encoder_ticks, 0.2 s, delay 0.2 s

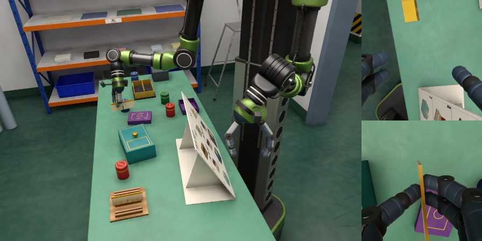R joints 58 4 91 35 -105 59, 355 -536 154, 11 -16 -98, -42 -90 10, 0, tips 0 -7 145, 12 8 146, -12 7 147. L joints 11 -10 134 25 -86 117, 469 276 334, 29 24 -93, 63 -77 -1, 72, tips 0 45 145, 12 -44 147, -12 -44 147. Torso joints 819. Base. Camera 1062 583 867, -60 -58 -54, -67 74 -5
2710,2092,3080,2442,851,2718,0,0,-7,145,12,8,146,-12,7,147,2170,1937,3567,2332,1071,3382,72,0,45,145,12,-44,147,-12,-44,147,819,0,0,2048

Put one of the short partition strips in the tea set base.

2705,2088,3089,2442,851,2724,0,0,7,138,12,-2,142,-12,-5,141,2179,1939,3562,2338,1071,3375,72,0,46,146,12,-44,147,-12,-44,147,819,-62,-85,1910
